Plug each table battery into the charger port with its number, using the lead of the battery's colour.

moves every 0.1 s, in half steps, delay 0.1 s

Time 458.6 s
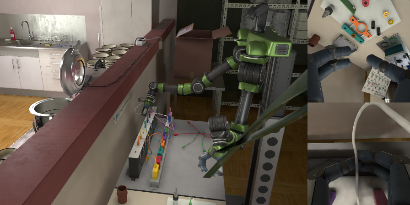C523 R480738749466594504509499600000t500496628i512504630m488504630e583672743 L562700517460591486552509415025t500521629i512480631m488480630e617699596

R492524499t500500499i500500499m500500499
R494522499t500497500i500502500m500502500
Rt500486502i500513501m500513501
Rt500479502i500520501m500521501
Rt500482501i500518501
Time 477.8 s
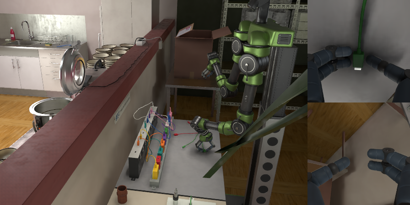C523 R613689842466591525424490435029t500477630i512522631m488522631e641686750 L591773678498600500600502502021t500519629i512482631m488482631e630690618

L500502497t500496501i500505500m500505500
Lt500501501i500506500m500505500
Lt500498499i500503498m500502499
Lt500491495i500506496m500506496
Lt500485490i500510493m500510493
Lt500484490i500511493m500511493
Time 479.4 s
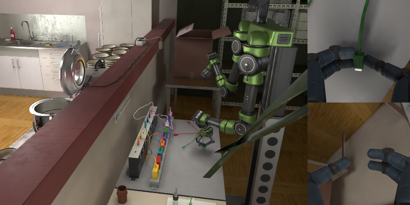C523 R613689842466591525424490435029t500477630i512522631m488522631e641686750 L589760681490599508599510498012t500515627i512486630m488486630e634690614

L457370560536520536500t500486492i500513493m500512493
L455372564536520536500
L453372565535520534500
L452372564535520534500
L454372563532522534500
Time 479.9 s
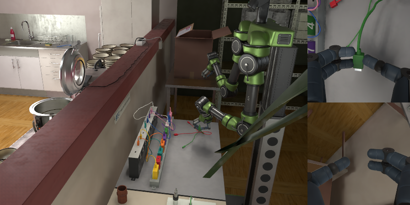C523 R613689842466591525424490435029t500477630i512522631m488522631e641686750 L578731696469587537592537489011t500514627i512486631m488486630e635690613

L457370560532522534500
L459368559532520534500
L459368556531520532500
L459368556529520533500
L460368554527520535500
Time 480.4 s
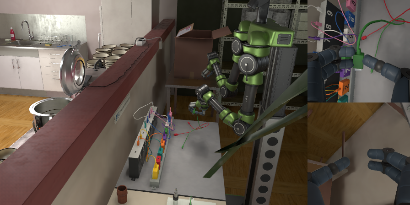C523 R613689842466591525424490435029t500477630i512522631m488522631e641686750 L570707708459570558580558487011t500514627i512486631m488486630e632690617

L461366555527520535500
L463366554526520533500t500489495
L464364553528520532500t500492497i500510494m500509495
L466362549526520533500
L469360547526522533500
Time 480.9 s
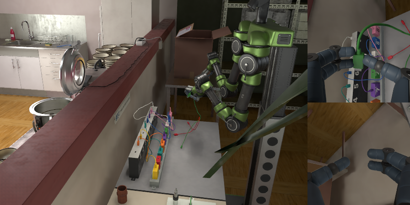C523 R613689842466591525424490435029t500477630i512522631m488522631e641686750 L561676721455545577561579490012t500515628i512486631m488486630e621688629

L472358543526522533500
L475356538526522533500
L480354534526522533500
L484354529526524536500
L487352527526524536500t500490495
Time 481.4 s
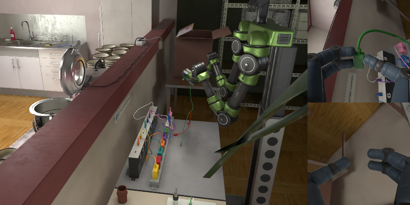C523 R613689842466591525424490435029t500477630i512522631m488522631e641686750 L555649730459522589542591497012t500515628i512486631m488486630e611685638

L489352523526524536500t500488493i500512493m500511494
L491352521525522534500t500489494i500511493m500510494
L493368517519520530500t500491495i500510494m500509495
L493392515516516526500
L499430508512510516500t500489494i500512493m500511494
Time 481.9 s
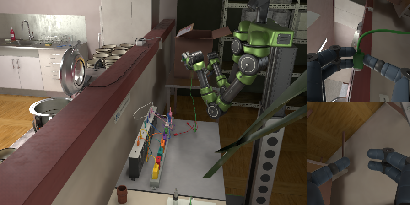C523 R613689842466591525424490435029t500477630i512522631m488522631e641686750 L553619735472498596520598508012t500515628i512486631m488486630e597677649

Lt500487493i500513492m500512493
Lt500488494m500511494
Lt500491496i500510494m500509495
hold
hold
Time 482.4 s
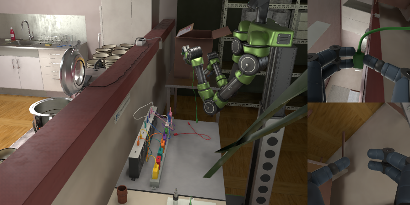C523 R613689842466591525424490435029t500477630i512522631m488522631e641686750 L553610737477491597513598512012t500515628i512486631m488486630e593673652

hold
hold
hold
L504498495
hold
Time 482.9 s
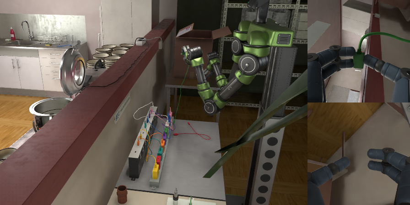C523 R613689842466591525424490435029t500477630i512522631m488522631e641686750 L552611737477491597513598512012t500515628i512486631m488486630e593674652

hold
hold
hold
hold
hold
